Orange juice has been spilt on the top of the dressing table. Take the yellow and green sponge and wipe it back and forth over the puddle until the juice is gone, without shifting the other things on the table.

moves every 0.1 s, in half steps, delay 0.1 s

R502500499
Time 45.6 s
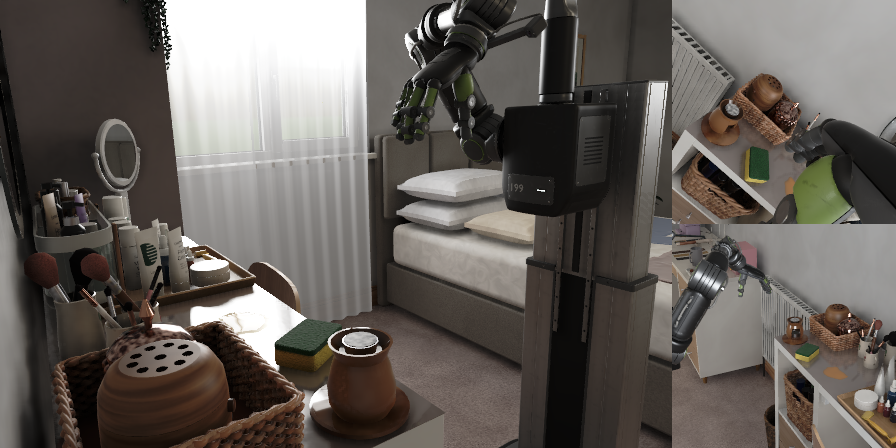C513 R539506429500600500415500447083t516498613i525600610m507602614r489602610l471598591e554461522

Rt500499500i500501500
Rt500496499i500506498m500503499r500502499
Rt500490497i500509495m500508496r500506497l499503498
Rt500486494i500513492m500511493r500510494l498507495
Rt500487494m500512492r500511493l498510493
Rt500492496i500508494m500509494r500507495l497511490
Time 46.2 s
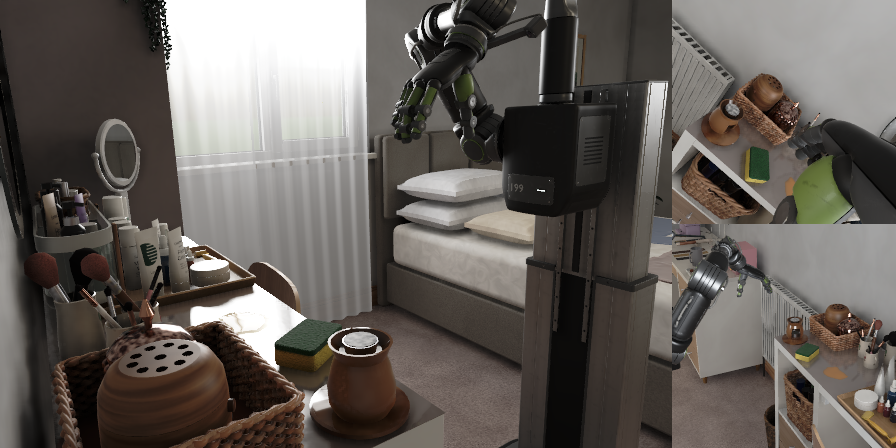C513 R539506429500600500415500447083t516490611i525608606m507608611r489607608l470599590e554461522

Rt500497498r500506496
Rr500504497
Rl499503497
R488512495500496500500
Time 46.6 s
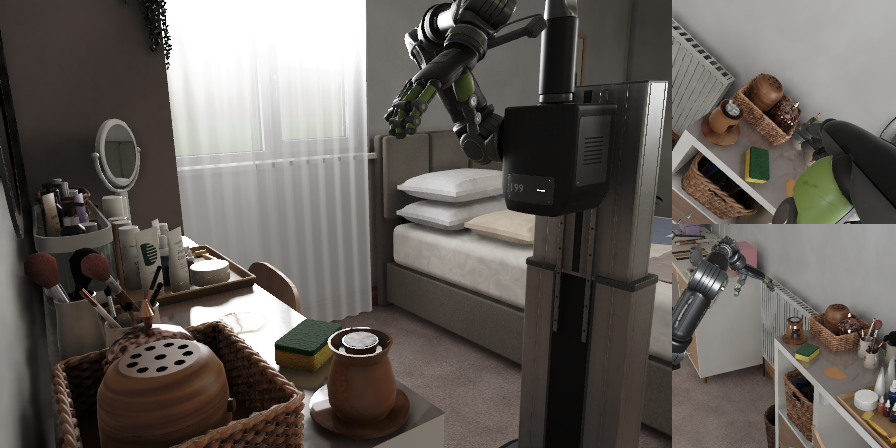C513 R539506429500600500415500447083t516483607i525615600m507617605r488615602l468608583e554461522

R466534486500488500500
R442560476500482500500
R425576469500476500500
R417586466500474500500e446548483
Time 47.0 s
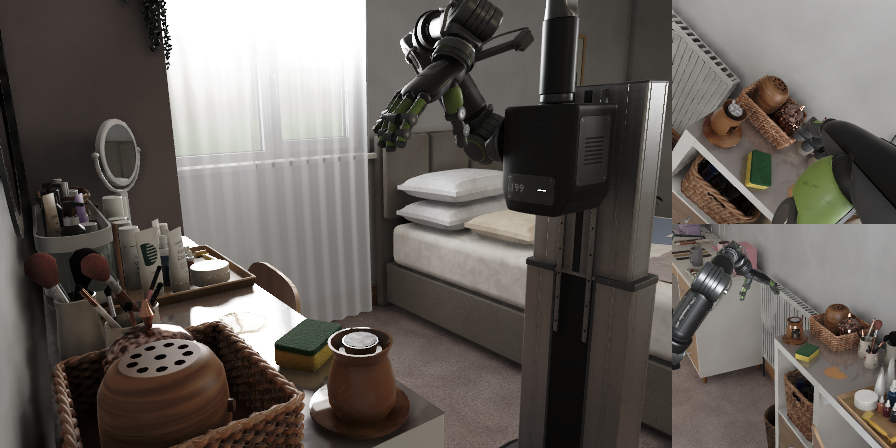C513 R533512426500600500419500441083t516483607i525616600m507617605r488617601l468609582e550464521

R415586465498472501500e444556479
R415588465498472501500e450562477
R416586464498472501500e456566471
R416588464498472501500e458574467
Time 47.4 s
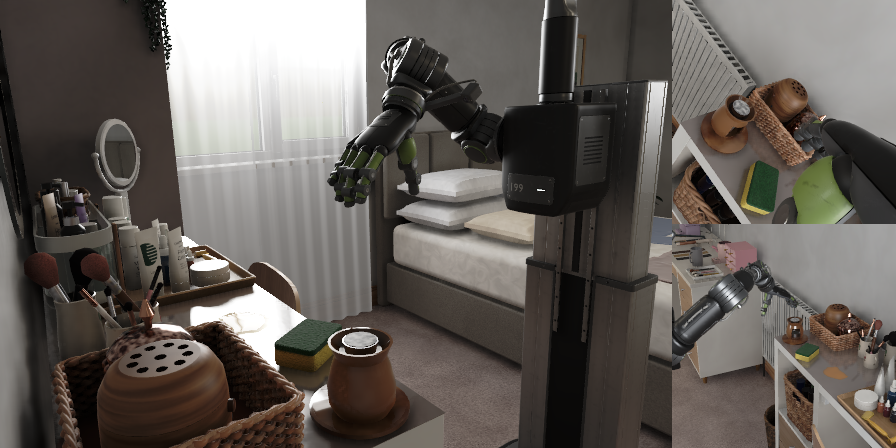C513 R516530419500600500432500426083t516483607i525616600m507617605r488617600l468609582e539474517

R417586466498474501500e464580465
R418588468498474501500
R422590471498478501500
R433584479499482503500
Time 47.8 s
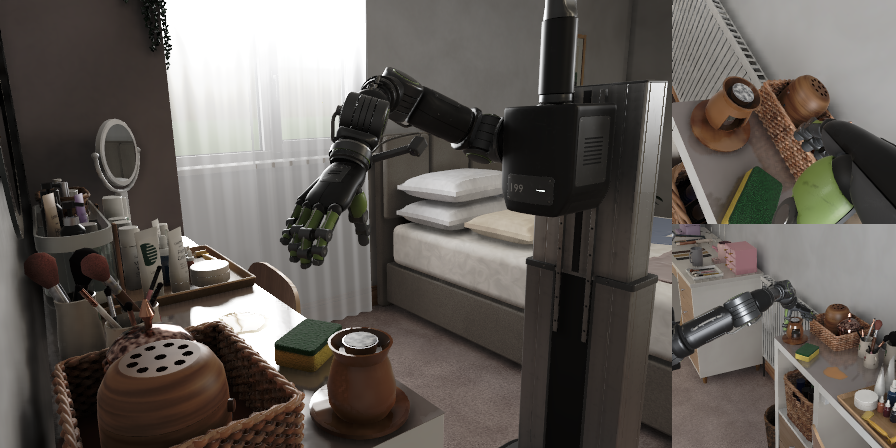C513 R496550412501600500449501414083t516483607i525616600m507617605r488617600l468609582e531495507

R448572486499488503500
R469546491
R487520497498498501500
R499500498
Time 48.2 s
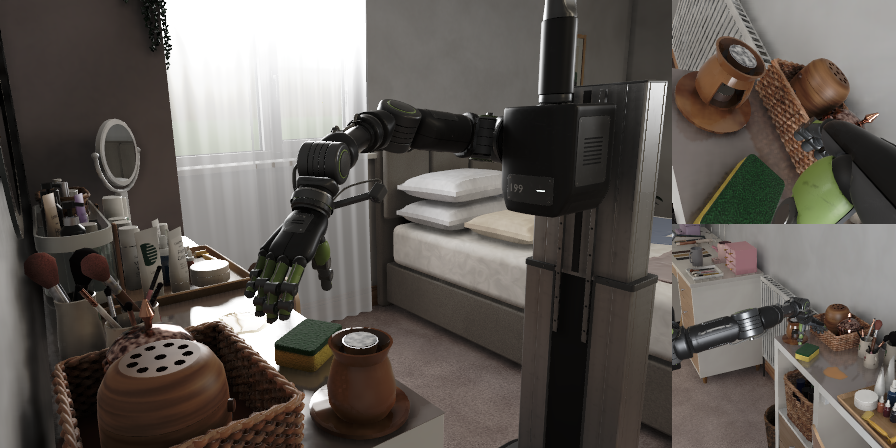C513 R487563409500600501456501410083t516483607i525616600m507617605r488617600l468609582e531505501

hold
hold
hold
hold
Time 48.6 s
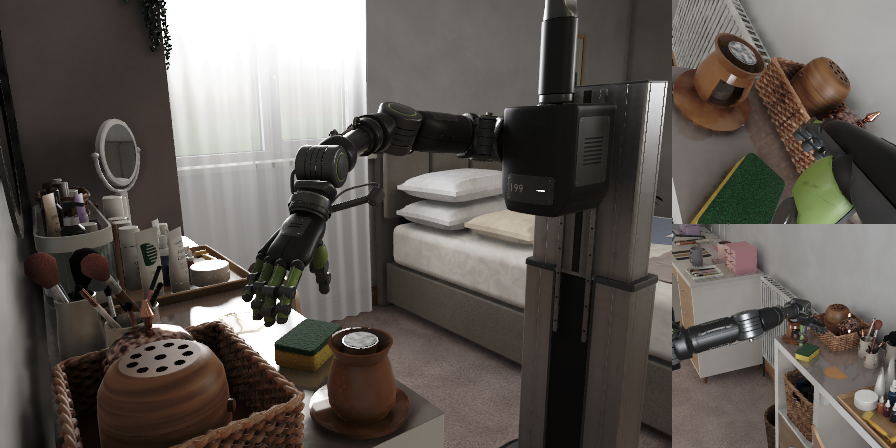C513 R487563409500600500456500410083t516483607i525616600m507617605r488617600l468609582e531506501

R504496500
hold
R502496499
R502498499
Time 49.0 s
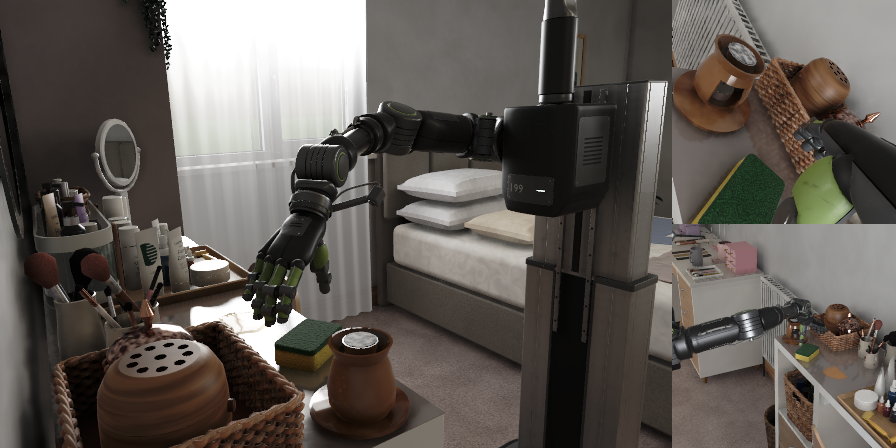C513 R487563409500600500456500410083t516483607i525616600m507617605r488617600l468609582e531505501

hold
hold
R513524500
R521550498
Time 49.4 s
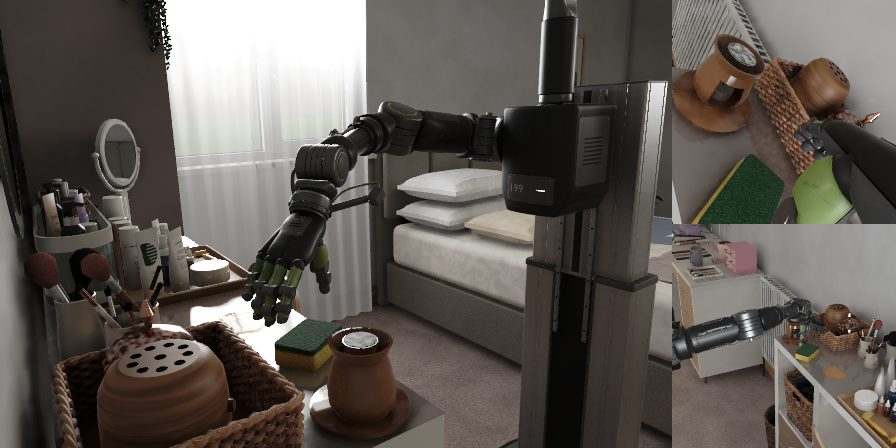C513 R487563409500600500456500410083t516483607i525616600m507617605r488617600l468609582e531505501

R523560497
R515550494
R510530497
hold
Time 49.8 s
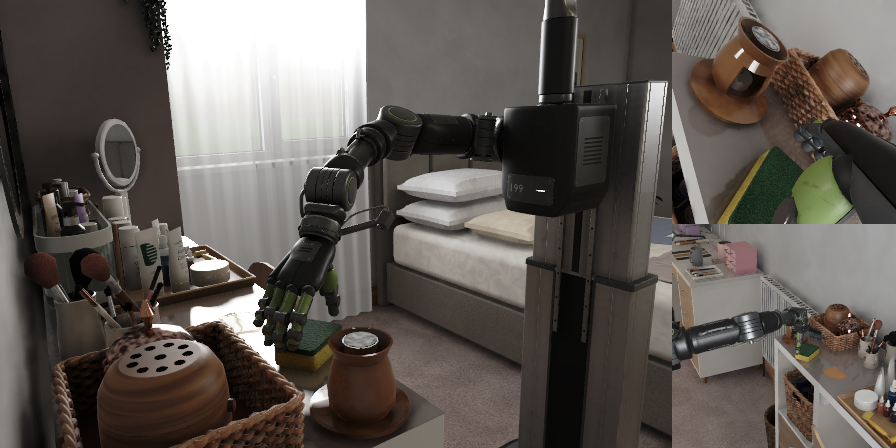C513 R490574408500600500456500410083t516483607i525616600m507617605r488617600l468609582e531509500

hold
hold
hold
R500502500t500503500i500497502m500496502r500498502l501497503
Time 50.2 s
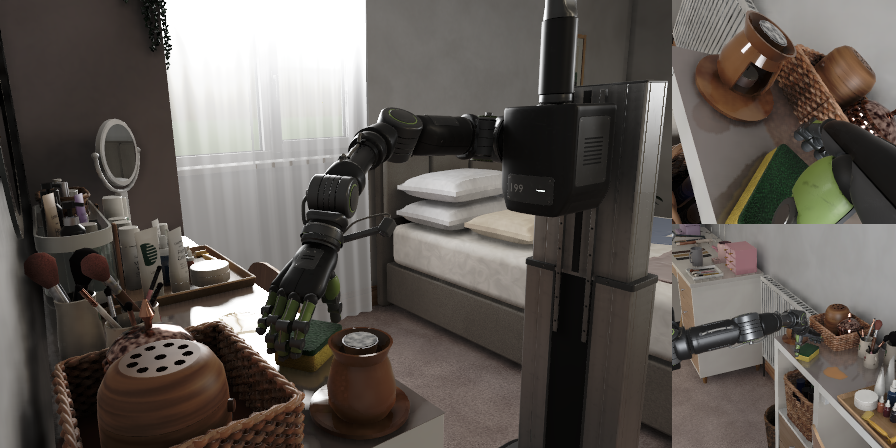C513 R490575408500600500456500410083t516483607i525616600m507617605r488617600l468609582e531509500

R500504500t500509503i500491506m500491506r500492506l502492507
Rt500512505i500488508m500487508r500488508l503489509
Rt500511505i500488507m500488507r500486508l503490507
Ri500488506m500488504l502493505
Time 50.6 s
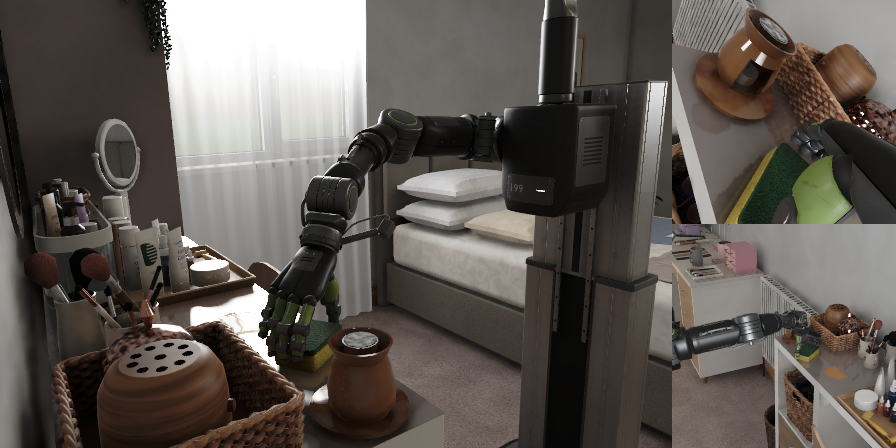C513 R490575408500600500456500410083t516489609i525609605m507610610r488611605l469603587e531509500

Rt500502501i500494503m500495502r500493503
R503500501i500496502m500496501r500496502
Rt500501500i500497501m500497500r500497501
R503500501t500505501
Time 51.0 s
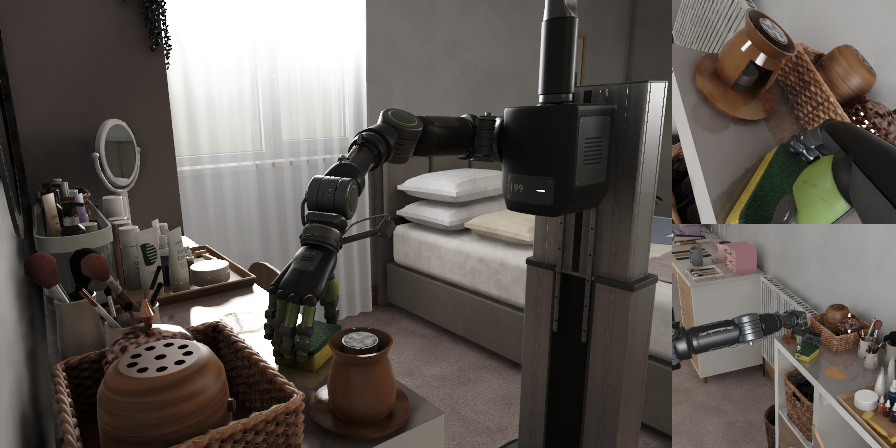C513 R490575408500600500456500410083t516494612i525600610m507601614r489601610l471595592e531509500

Rt500506501
hold
Rt500505501
Rt500505501
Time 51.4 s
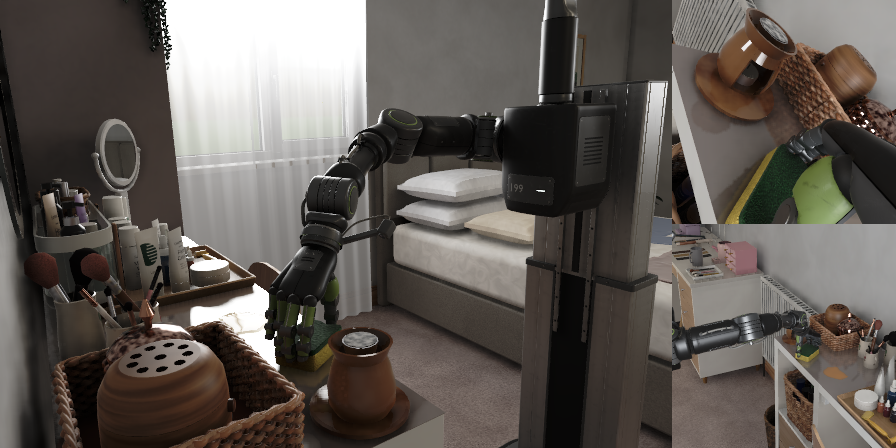C513 R490575408500600500456500410083t516497612i525598610m507599614r489598611l471594593e531509500

R499488503
R493466508500504500500i500501500e495488512
R474458520500512500500t500508501m500497500r500497500l500498501e493484517
R451468536500522500500t500512502i500499501m500496501r500497500e492486520
